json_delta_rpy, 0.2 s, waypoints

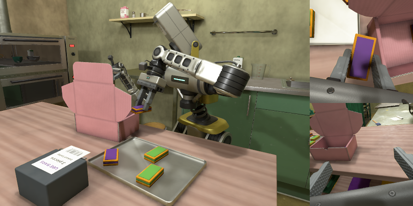R 324 -385 1027, 78 61 -15, 62 -78 8, 110. L 410 95 980, 44 -3 -90, 2 -100 4, 36. Base. Camera 854 703 1201, -62 -74 -27, -77 64 1

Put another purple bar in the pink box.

{"right": {"position": {"x": 0.1, "y": -0.2, "z": -0.3}}, "left": {"position": {"x": 18.4, "y": -48.9, "z": 9.3}, "rotation": {"roll": 0.2, "pitch": 0.1, "yaw": 5.8}, "grip": 0.32}, "base": {"forward": -0.2, "left": 0.0, "turn_left": 0.0}}
